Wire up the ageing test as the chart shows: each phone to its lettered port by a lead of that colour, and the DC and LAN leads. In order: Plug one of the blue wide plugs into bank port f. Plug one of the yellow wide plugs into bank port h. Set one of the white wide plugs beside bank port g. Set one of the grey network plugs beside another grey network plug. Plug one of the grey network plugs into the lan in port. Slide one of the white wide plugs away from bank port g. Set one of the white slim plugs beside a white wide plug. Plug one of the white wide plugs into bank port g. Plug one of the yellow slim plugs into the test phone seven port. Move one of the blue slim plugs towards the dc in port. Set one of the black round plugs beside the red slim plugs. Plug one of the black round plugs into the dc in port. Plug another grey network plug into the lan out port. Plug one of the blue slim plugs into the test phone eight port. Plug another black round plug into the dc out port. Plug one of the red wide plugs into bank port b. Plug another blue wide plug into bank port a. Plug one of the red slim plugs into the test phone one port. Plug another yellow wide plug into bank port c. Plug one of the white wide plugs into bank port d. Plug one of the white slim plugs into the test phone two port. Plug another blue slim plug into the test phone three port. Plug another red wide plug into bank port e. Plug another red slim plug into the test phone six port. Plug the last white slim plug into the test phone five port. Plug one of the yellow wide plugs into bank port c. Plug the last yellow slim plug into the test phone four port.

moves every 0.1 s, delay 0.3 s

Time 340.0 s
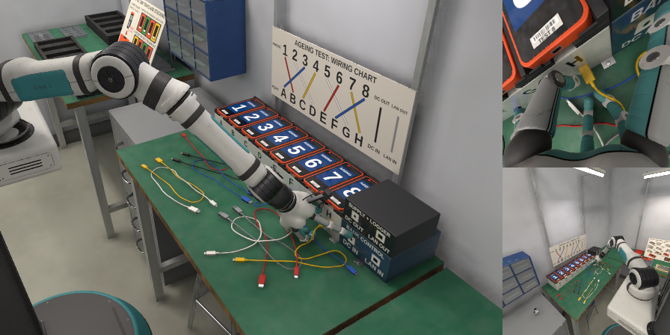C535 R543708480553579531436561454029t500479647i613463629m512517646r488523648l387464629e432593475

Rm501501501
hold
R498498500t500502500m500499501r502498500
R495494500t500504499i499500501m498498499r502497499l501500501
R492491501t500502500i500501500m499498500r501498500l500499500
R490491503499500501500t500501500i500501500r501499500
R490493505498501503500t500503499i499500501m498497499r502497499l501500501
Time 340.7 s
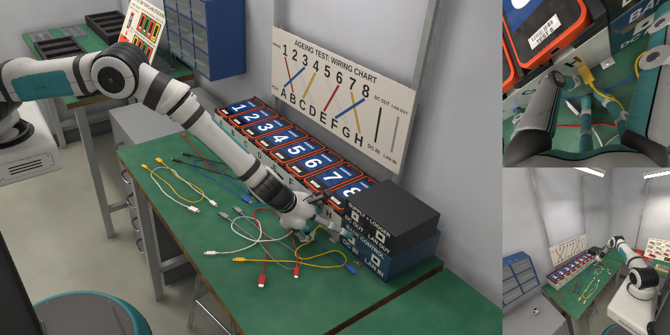C535 R543708480553579531436561454025t500480647i613463629m512517647r488517647l387464629e432593475

R491495508498501506500t500501500i501499499m499498500r501499500l500501500
R492496509498500507500t500504500m497496500r503496500
R492498509498500507500t500504500m497496500l499500499
R491498509498501507500t500505500m497496500r503496500
R492499509498501506500t500504501m497495500r503495500
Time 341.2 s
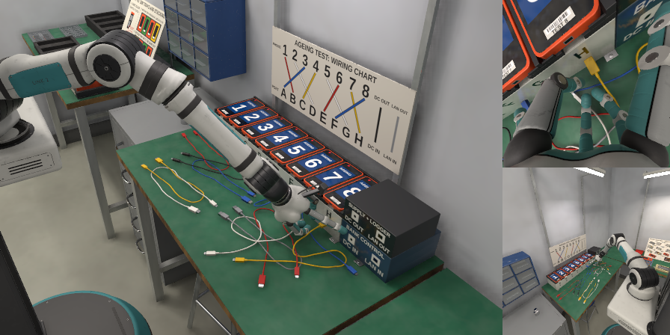C535 R539705482550582529433558453017t500484646i613463629m510513646r490514646l388463630e431587477

R494500508499501505500t500504501m497496500r503495500
R496503506t500505500m496495501r504495500
R497505504499500501500t500506499m495494501r506494501
R498505502t500504498i501500499m496496497r504496497l499499499
R499504501t500507496i498501502m493493495r507493494l501500501
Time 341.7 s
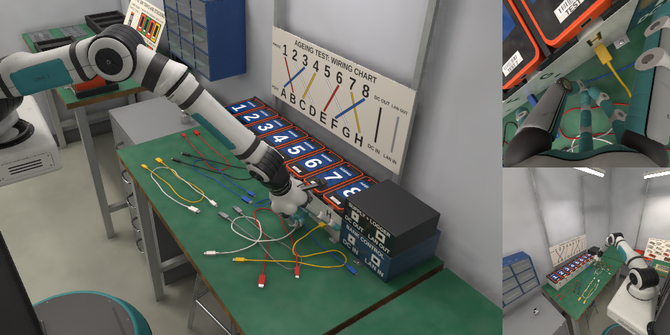C535 R535705487541588526426548453005t500490647i612464630m507508647r493509648l389464631e431586480

R500504499t500506497i494502506m493494496r506495495l506502505
R501502498t500504498m494496498r505497498
R502502497i497501503l504501503
R502503497i498501502l503501502
R501504497i499500501l503501502
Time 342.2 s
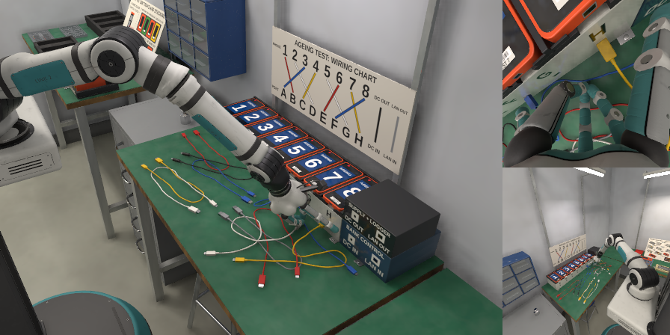C535 R535707487540588525426547452000t500494647i609465633m506505649r494504648l390464632e431587481

R501504497i500500499m495497497r505499498l503501502
R501504497r505500498
R501505498t500504497
R500505498
R499505499r504501499
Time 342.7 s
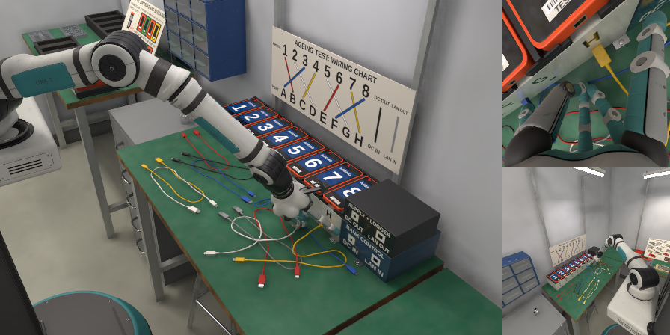C535 R536708486540588525426547452000t500492647i605466636m506504649r494502648l397466637e432589480

hold
R498504500
Rt500504498
Rr503502500
Rt500503498m495497498
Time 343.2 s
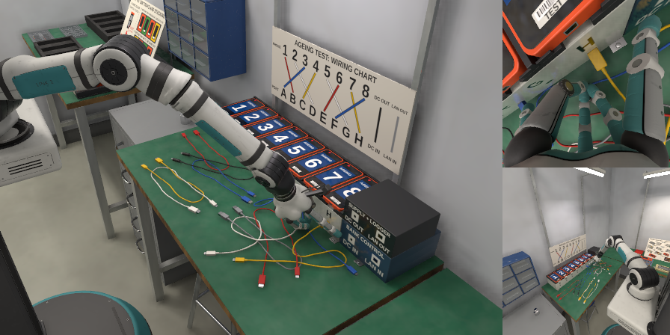C535 R537709485540588525426547452000t500492647i602467638m506504649r494502647l398467638e432591479

Rr503503499
Rm496497497
R497501501
R497499500t500503498i504499497
R497496500t500500499i507498494m497499498r502505501l498499498
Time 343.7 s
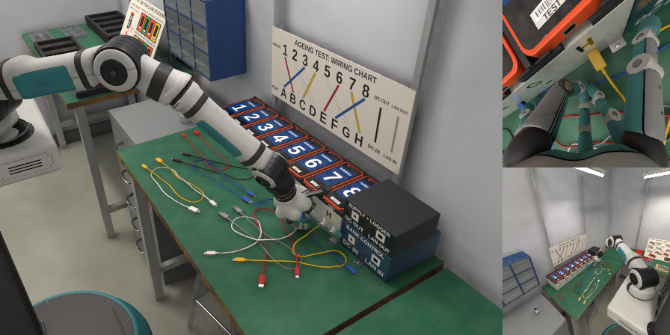C535 R538709485540588525426547452000t500491647i602467638m506503649r494502646l398467638e432591479

R497494500501499499500t500497500i506498495m499501498r500507501l493498495
R497493500502498498500t500492501m502506498r497510501l490497492
R496493499502497497500t500496500i510497491m501504498r499506500
R495493499503497496500t500496500m502506499r498506500l496499496
R494494499503496496500m502504500
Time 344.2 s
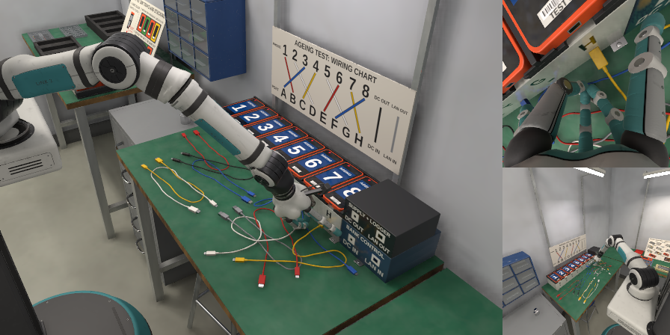C535 R537708485540588526427548452003t500490646i605466637m507504648r493507647l393465634e432590479

R494495499503496496500t500495500i504499496m503506500r497504500
R494496499504496496500t500497500i503499497m502504500r498502500
R494496499504496496500t500495500m503505500r497503500
R494495499503496495500t500498500r498502500
R495495500503496495500t500495500i502499498m503505500r497504500
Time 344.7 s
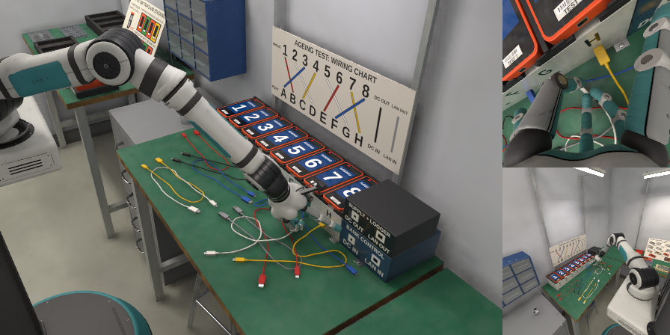C535 R535705485544583533433555450017t500483646i611464631m509512646r490515647l388464629e431586477

R495496500503496496500t500498500m502503500r498502500
R496497499502497497500t500496500m503504500r497503500
R497498499502498498500i500500499r498502500
R497498500m501502501r499501500
hold
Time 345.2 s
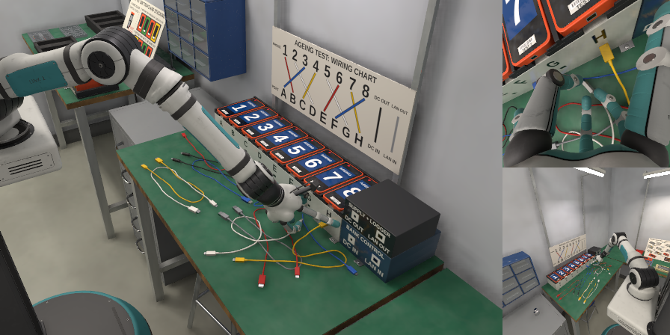C535 R533703484548578541442563449028t500478646i613463629m513517646r487519647l388464629e429585474

Ri502499498
Ri502499498
hold
Ri504499496
R499499501500501500500
R500500506500503502500
R502500511500505503500
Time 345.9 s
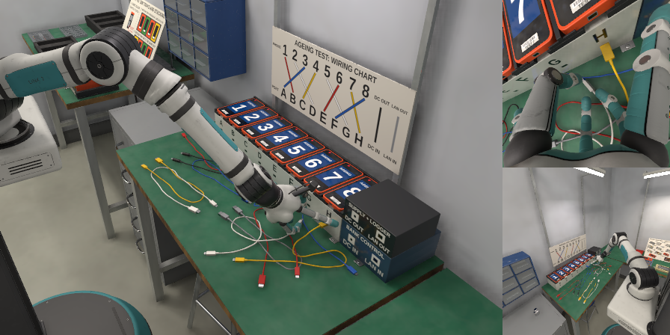C535 R532703484548576543443564449033t500476646i610464632m514520647r486520647l388464629e429585473

R503501514499506504500
R502502514499506505500
R501502512500505504500
R500503508500504502500
R499503505500502501500
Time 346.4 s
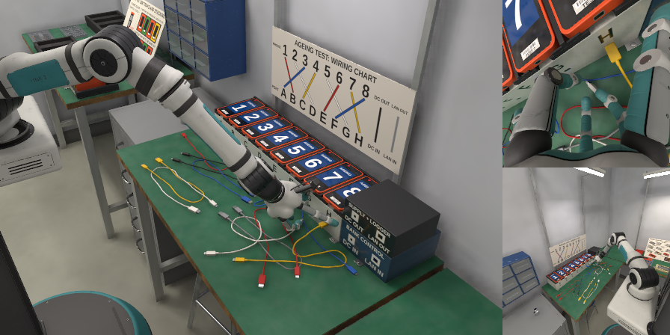C535 R533704489547579539436561453033t500476646i611464631m514520647r486520647l388464629e430585476

R498503502
R496501501
R495500503
R494500504
R494500504m501503501
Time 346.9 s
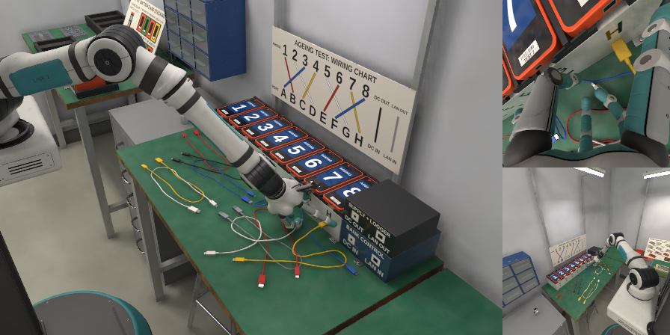C535 R533706492546581537432559456032t500476646i611464631m514518646r486520647l388464629e431586479

R494500503
R494501503
R495501503
R495502504m502503501
R495501504
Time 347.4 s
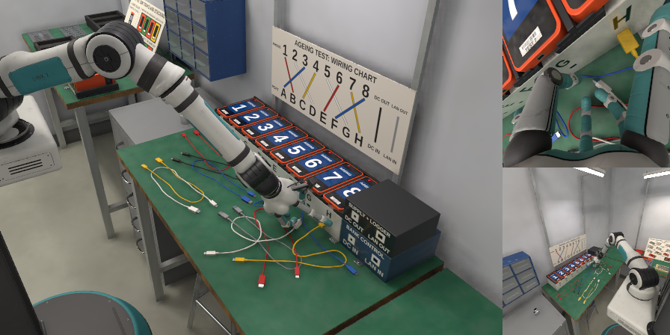C535 R531706493546581537432559456032t500476646i611464631m514519646r486520647l388464629e430584480

R496499503
R497494501m500499500
R497491498500498499500
R498491491500493497500
R500493485500489495500
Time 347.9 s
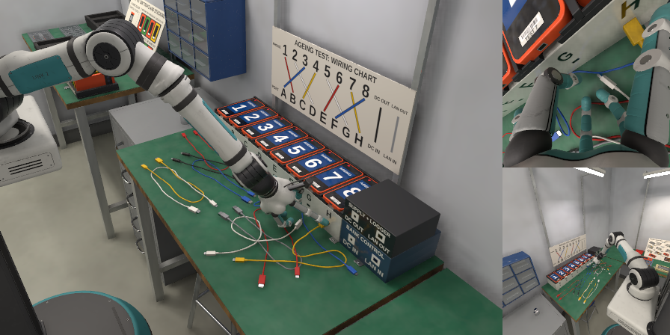C535 R529707495546581537432559456034t500476646i611464631m515521647r486520647l388464629e430583480

R501495483501488495500
R500496486501490495500
R499497491500494497500
hold
R499499500
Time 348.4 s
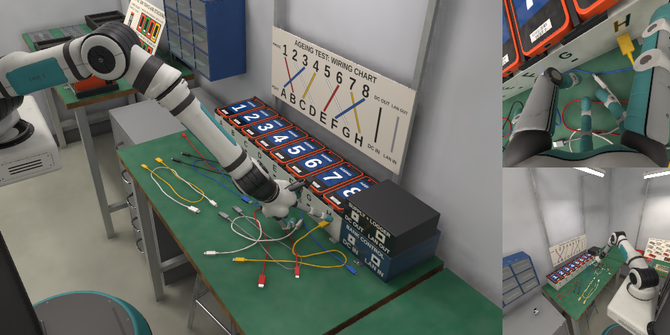C535 R529704489545578544443563447033t500476646i611464631m515520647r486520647l388464629e429583476

hold
hold
hold
R502498504500505502500
R505498507500511504500
R507499509500513505500
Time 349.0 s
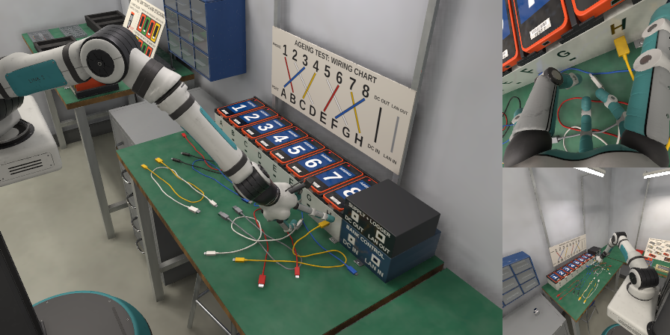C535 R529703488545577546446564445033t500476646i611464631m515520647r486520647l388464629e429584474

R508500508500512505500
R507502505499507504500
R505504503
R502504501
R499504501
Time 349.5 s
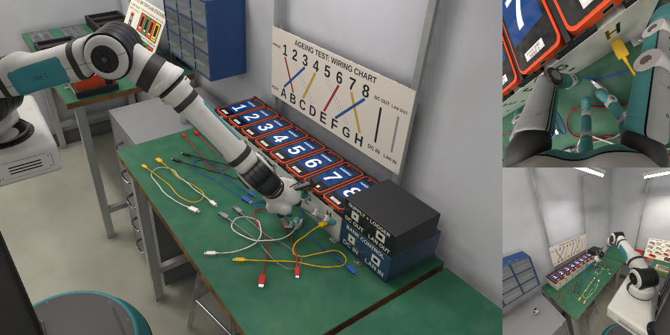C535 R533704491546580538432559456033t500476646i611464631m515520647r486520647l388464629e430584478

R497502501
R495501503
R495500503m500503501
R495500504
R495500503m501504501
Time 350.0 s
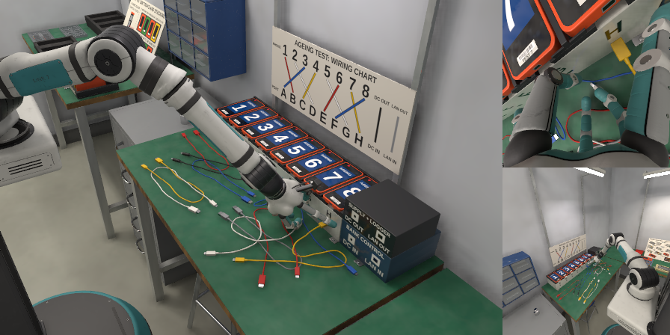C535 R533706492546581537432558456031t500476646i611464631m514517646r486520647l388464629e431586479

R495500503
R494501503m502504501
R494501503
R496501503m502504502
R497501502
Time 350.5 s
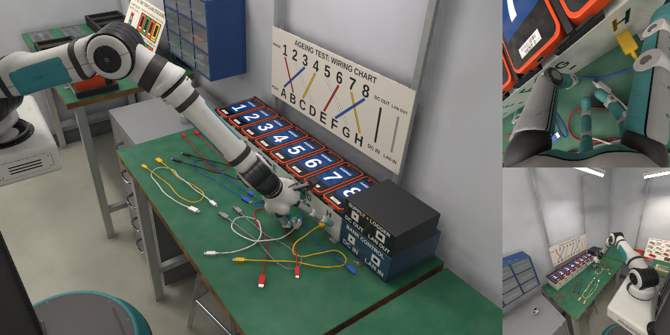C535 R531706493546581537432558456032t500476646i611464631m514519646r486520647l388464629e430584480

hold
Rm500499500
R499499500m499498499
hold
hold
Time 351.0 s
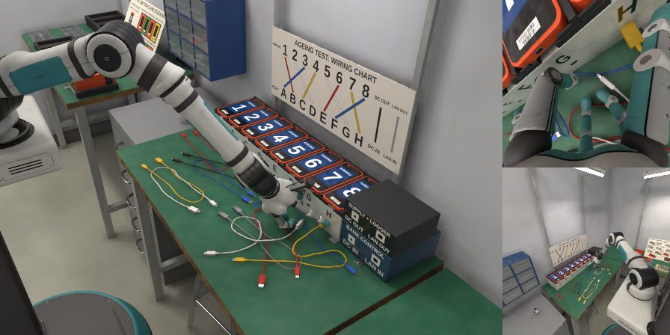C535 R530707494546581537432558456034t500476646i611464631m515521647r486520647l388464629e430584480

Rm500499500
hold
R503499497
R508499494
R511496491
R511494490
R506491489500498498500
R499492488500495497500
R496493487501492496500
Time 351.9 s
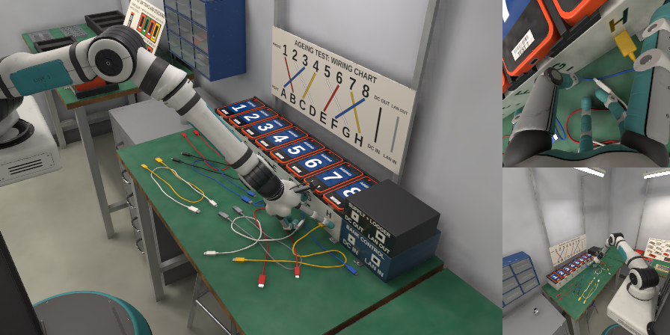C535 R533707492546581537432558456033t500476646i611464631m514520647r486520647l388464629e431586479

R495495485501491496500
R496496484500491495500
R496497486500491496500
R497498492
R498498498500498499500
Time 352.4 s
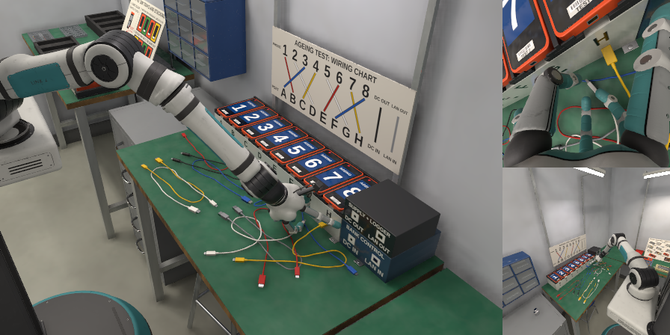C535 R534704485546578542440562450033t500476646i611464631m514520647r486520647l388464629e430587474

hold
hold
R499499500
hold
R498498500
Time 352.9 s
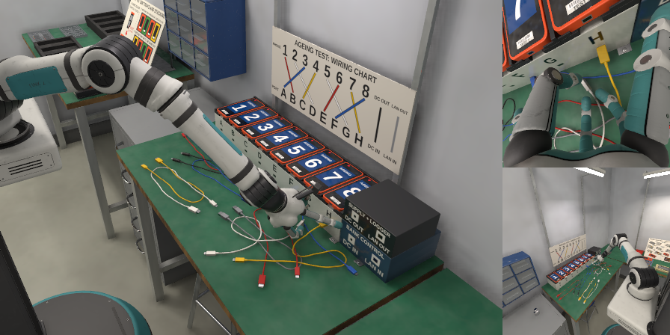C535 R533703482545577546447564445033t500476646i611464631m514520647r486520647l388464629e430588471

R495494498
R490489497
R481486499498501503500
R473486502496502507500
R465490509494502510500
R460496515492503513500i502499498
